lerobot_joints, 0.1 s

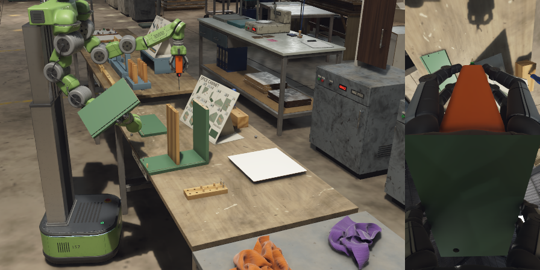R joints 18 -30 60 45 5 130 99, 306 -472 308, -30 -71 64, 50 -69 -53, 126, tips 19 -85 139, 18 86 138, -18 86 139, -18 -86 138. L joints 0 30 67 18 115 154 -63, 622 198 294, 0 0 -100, 100 3 0, 35, tips 20 24 145, 18 -26 146, -18 -25 146, -18 26 146. Torso joints 754. Base. Camera 598 -2473 988, 6 92 -39, 100 -6 0
{"right_j1.pos": 17.9, "right_j2.pos": -30.2, "right_j3.pos": 59.5, "right_j4.pos": 45.2, "right_j5.pos": 4.9, "right_j6.pos": 130.4, "right_j7.pos": 98.8, "right_grip.pos": 100, "right_thumb_x.pos": 19.0, "right_thumb_y.pos": -85.4, "right_thumb_z.pos": 138.8, "right_index_x.pos": 18.4, "right_index_y.pos": 86.1, "right_index_z.pos": 138.4, "right_middle_x.pos": -18.4, "right_middle_y.pos": 86.1, "right_middle_z.pos": 138.5, "right_ring_x.pos": -18.4, "right_ring_y.pos": -85.7, "right_ring_z.pos": 138.5, "left_j1.pos": 0.1, "left_j2.pos": 29.9, "left_j3.pos": 67.1, "left_j4.pos": 18.2, "left_j5.pos": 115.1, "left_j6.pos": 153.5, "left_j7.pos": -63.2, "left_grip.pos": 28, "left_thumb_x.pos": 19.9, "left_thumb_y.pos": 24.4, "left_thumb_z.pos": 145.4, "left_index_x.pos": 18.4, "left_index_y.pos": -26.5, "left_index_z.pos": 145.8, "left_middle_x.pos": -18.4, "left_middle_y.pos": -24.8, "left_middle_z.pos": 145.6, "left_ring_x.pos": -18.4, "left_ring_y.pos": 25.5, "left_ring_z.pos": 146.0, "t1.pos": 753.9, "forward.pos": 0.0, "left.pos": 0.0, "turn_left.pos": 0.0}

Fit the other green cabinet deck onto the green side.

{"right_j1.pos": 21.4, "right_j2.pos": -29.1, "right_j3.pos": 58.8, "right_j4.pos": 45.0, "right_j5.pos": -2.0, "right_j6.pos": 127.3, "right_j7.pos": 102.8, "right_grip.pos": 100, "right_thumb_x.pos": 18.9, "right_thumb_y.pos": -51.9, "right_thumb_z.pos": 148.6, "right_index_x.pos": 18.4, "right_index_y.pos": 38.4, "right_index_z.pos": 149.9, "right_middle_x.pos": -18.4, "right_middle_y.pos": 35.5, "right_middle_z.pos": 149.8, "right_ring_x.pos": -18.4, "right_ring_y.pos": -31.3, "right_ring_z.pos": 149.2, "left_j1.pos": 0.1, "left_j2.pos": 29.9, "left_j3.pos": 67.3, "left_j4.pos": 18.1, "left_j5.pos": 115.0, "left_j6.pos": 153.6, "left_j7.pos": -63.3, "left_grip.pos": 16, "left_thumb_x.pos": 18.5, "left_thumb_y.pos": -6.1, "left_thumb_z.pos": 131.3, "left_index_x.pos": 17.4, "left_index_y.pos": 17.5, "left_index_z.pos": 122.8, "left_middle_x.pos": -19.4, "left_middle_y.pos": 18.2, "left_middle_z.pos": 122.6, "left_ring_x.pos": -19.4, "left_ring_y.pos": -17.5, "left_ring_z.pos": 123.9, "t1.pos": 754.1, "forward.pos": 0.0, "left.pos": 0.0, "turn_left.pos": 0.0}
